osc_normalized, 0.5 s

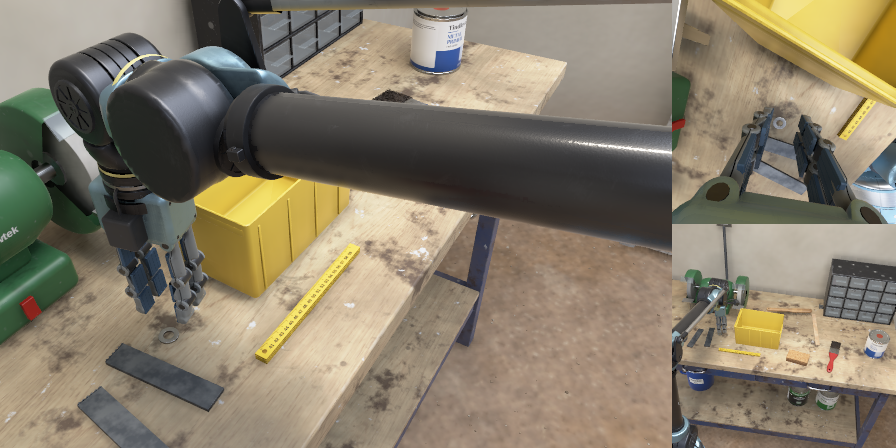R 698 370 63, 0 0 -100, -53 -85 0, 38. Camera 201 296 552, 74 -18 -64, -24 -97 -1

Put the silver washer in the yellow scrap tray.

[-0.011, 0.003, -0.023, 0.000, 0.000, 0.000, 0.36]
